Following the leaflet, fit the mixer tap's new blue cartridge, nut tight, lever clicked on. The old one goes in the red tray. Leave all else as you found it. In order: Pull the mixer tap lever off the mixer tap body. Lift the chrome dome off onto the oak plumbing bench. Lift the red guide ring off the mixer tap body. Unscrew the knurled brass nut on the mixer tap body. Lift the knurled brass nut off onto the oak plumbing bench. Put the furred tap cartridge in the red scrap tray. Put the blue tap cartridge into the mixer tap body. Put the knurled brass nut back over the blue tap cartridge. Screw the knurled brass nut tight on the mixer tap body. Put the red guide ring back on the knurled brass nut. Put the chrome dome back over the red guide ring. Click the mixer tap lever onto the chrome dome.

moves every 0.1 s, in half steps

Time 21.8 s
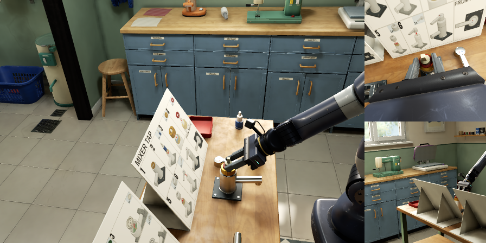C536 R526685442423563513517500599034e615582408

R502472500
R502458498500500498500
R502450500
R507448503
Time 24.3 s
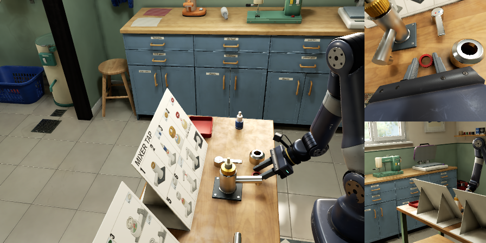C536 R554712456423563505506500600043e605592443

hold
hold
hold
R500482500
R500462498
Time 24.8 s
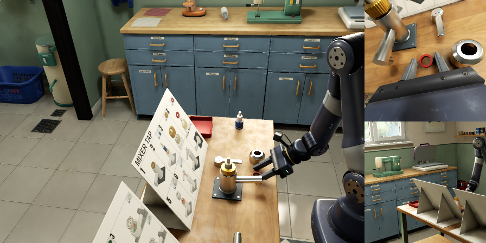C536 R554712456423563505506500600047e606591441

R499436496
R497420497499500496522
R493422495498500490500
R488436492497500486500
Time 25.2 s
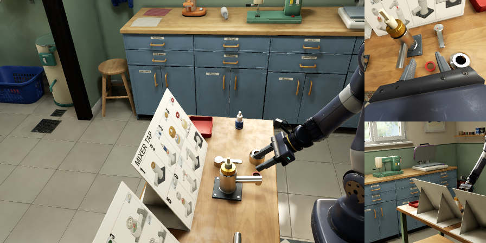C536 R553695456424565505507500600056e615582418

R486450491497502484500
R483456489496502480500
R482460492496502480500
R482462492498502480500
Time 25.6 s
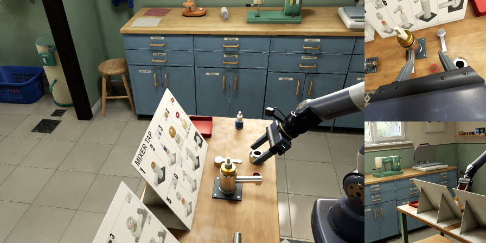C536 R549685454434575505508501600069e623581403

R482462492497502478500
R481464490495502477500
R477464489496504472500
R473468487496504470500
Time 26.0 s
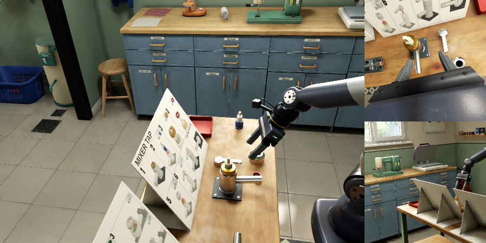C536 R544676451447585504509501600069e627582399

R468472484495504466500
R466478483496506464500
R464484483496506464500
R462490484494504464500
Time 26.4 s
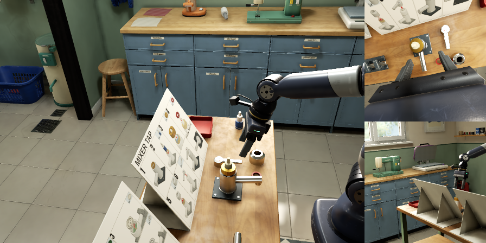C536 R538671447467594504513500599069e620581405

R461496482494504464500
R463504481495504466500
R470518484496504472500
R479536490498502480500
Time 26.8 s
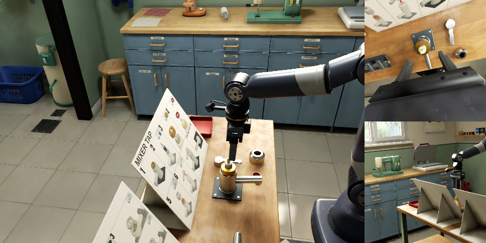C536 R529673443495600501516500599069e604583412

R491554494
R498566498499500496500
R502554500
R500536500
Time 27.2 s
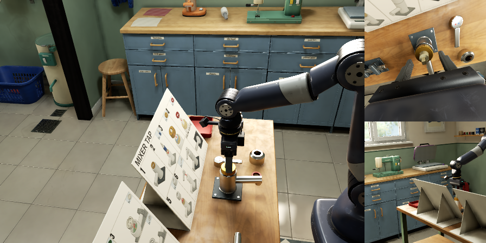C536 R527684442501600500516500599069e596586415

R502516500
hold
hold
hold
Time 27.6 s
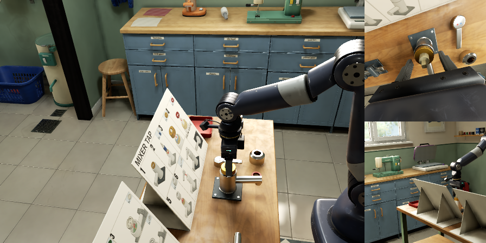C536 R527687442500600500516500599069e595586415

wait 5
R500498502
hold
hold
hold
R500508498
R497518497
R497520497
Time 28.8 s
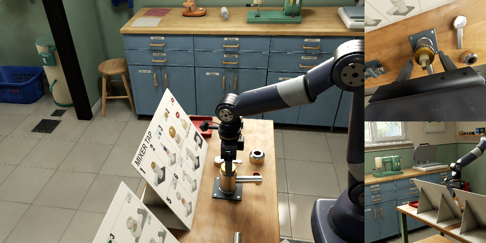C536 R527689442501600500516500599069e594586416

R500518498500500502500
R502510500
hold
hold
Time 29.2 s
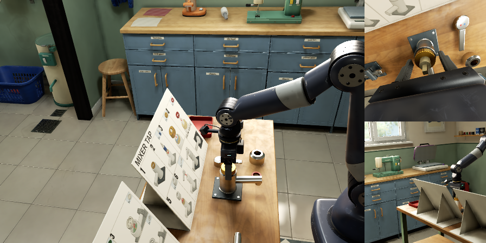C536 R527691442500600501516500599069e593587416

R500500500500500500460
R500500500500500500460
R502498500500500500460
R502498500498500500460
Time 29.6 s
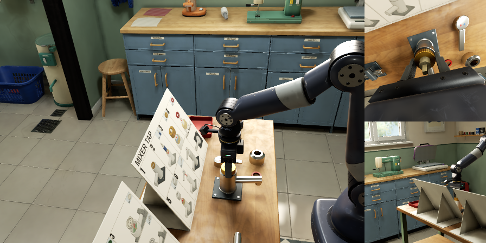C536 R527691442500600500516500599049e593587416

R502498500498500500460
R502498500500500500490
R502498500500500500490
R502498500500500500490
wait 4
R502500500500478500500
R502500500498452500500
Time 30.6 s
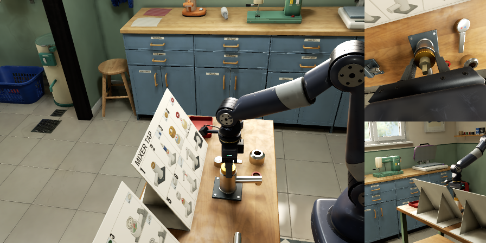C536 R527691442500600501505499600048e593587416

R502500500498422500500
R502500500498402500500
R502500498496392501500
R502500498496388499500
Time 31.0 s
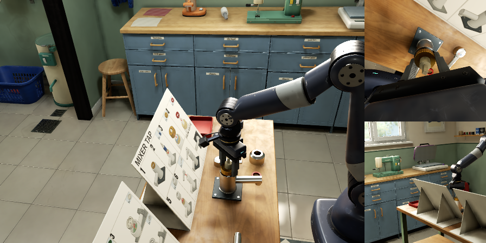C536 R527691442499600501437498578048e593587416

R502500498496392499500
R502500498496390499500
R503500495495390497500
R503500495495388497500
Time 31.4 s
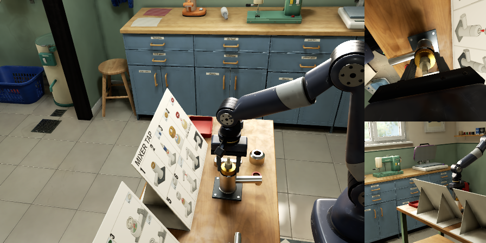C536 R526691442498600502401498515048e593587416

R505500495495392497500
R505500495495398497500
R505500495497434497500
hold
